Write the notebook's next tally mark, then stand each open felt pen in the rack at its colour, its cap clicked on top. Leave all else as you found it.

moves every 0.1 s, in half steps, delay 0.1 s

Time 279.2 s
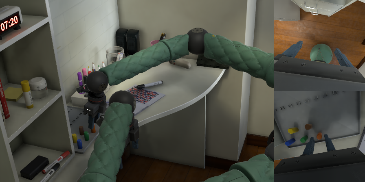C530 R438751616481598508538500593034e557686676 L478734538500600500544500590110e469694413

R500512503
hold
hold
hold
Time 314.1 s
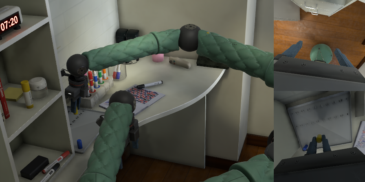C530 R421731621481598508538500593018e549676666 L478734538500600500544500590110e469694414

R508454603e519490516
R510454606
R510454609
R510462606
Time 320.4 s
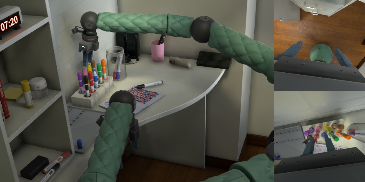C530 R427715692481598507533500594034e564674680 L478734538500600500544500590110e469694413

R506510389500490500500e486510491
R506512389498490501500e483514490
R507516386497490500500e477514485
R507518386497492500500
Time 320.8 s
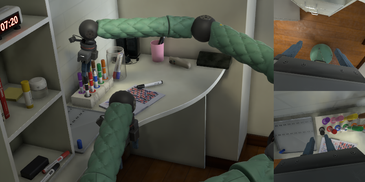C530 R428717669480598506527500596034e565673681 L478734538500600500544500590110e469695413

R506522389500492500500
R505522388500490500500
R505526390499490498500e470516475
R506528389497490500500e466512473
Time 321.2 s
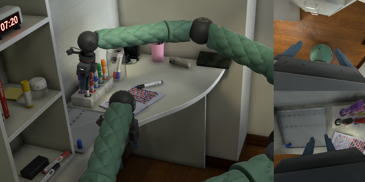C530 R428722646480598505521500598034e562675679 L478734538500600500544500590110e469695413

R507526394498490501500
R506528392500490500500
R505530390500490500500
R504530393500492500500e459522463
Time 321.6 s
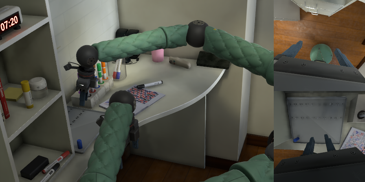C530 R429728623480598503514500599034e557676674 L478734537500600500544500590110e469694413

R505534395498492501500e457520462
R505536395498490501500e455524458
R503540399500490500500e452528454
R501540410500492500500e454526454
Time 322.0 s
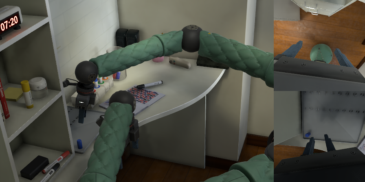C530 R429736602479598502508500600034e550679668 L478734537500600500544500590110e469694413

R500534431500494500500
R499524458498496501500
R501510482
hold
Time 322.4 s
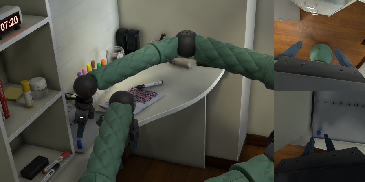C530 R429743589479598501504500600034e544682662 L478734538500600500544500590110e469694414

hold
hold
R500504500
R498516501
R496530501
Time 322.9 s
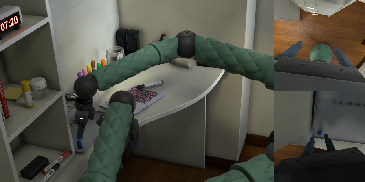C530 R429743589479598501504500600034e544683662 L478734537500600500544500590110e469694414

R494538502
R493538500
R494534502
R498522501
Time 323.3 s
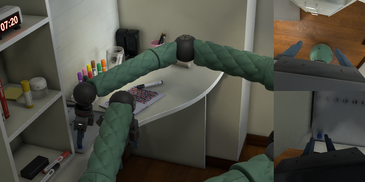C530 R427751589479598501504500600034e543687661 L478734538500600500544500590110e469694414

R501512502
Re493504490
hold
hold
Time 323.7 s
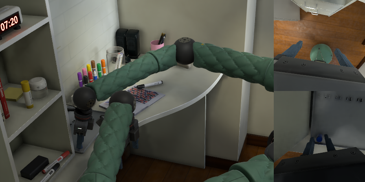C530 R426755589479598501504500600034e542689660 L478734538500600500544500590110e469695414

hold
hold
R501498502
R501498502500500500466
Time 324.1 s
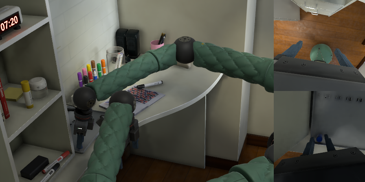C530 R426755589479598501504500600034e542688660 L478734538500600500544500590110e469695414

hold
hold
hold
hold
hold
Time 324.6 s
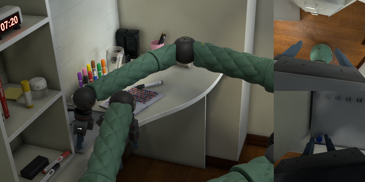C530 R426755589479598501504500600030e542688660 L478734538500600500544500590110e469695414

hold
hold
R503490500
R503480500
R505462506
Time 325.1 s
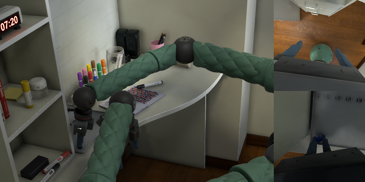C530 R426754589479598501504500600018e542688660 L478734538500600500544500590110e469695414

R507442517500502500500
R511428539500504500500
R516424563500508500500e520470520
R520432579500510500500e532470531
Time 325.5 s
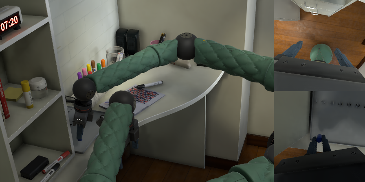C530 R427744593479598501505500600018e545684663 L478734538500600500544500590110e469695414

R524440594500510500500
R523446600500510500500
R522454602500510500500
R521458604500510500500e539490533
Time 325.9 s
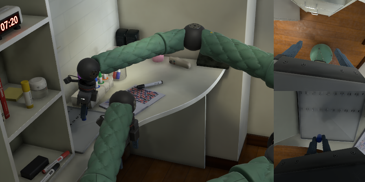C530 R431732611479598502512500599018e554678671 L478734538500600500544500590110e469695414

R521460608500510500500e538490532
R521460608500510500500e536494529
R523466610502508499500e534502527
R521466611502508499500e532502524
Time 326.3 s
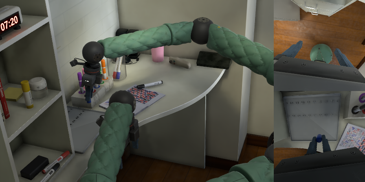C530 R435724632479598503519501598018e564675679 L478734537500600500544500590110e469695413

R519468608500510500500e527500520
R517470609500510500500e525500517
R517472611500510500500e521502515
R512476612500510500500e514504509
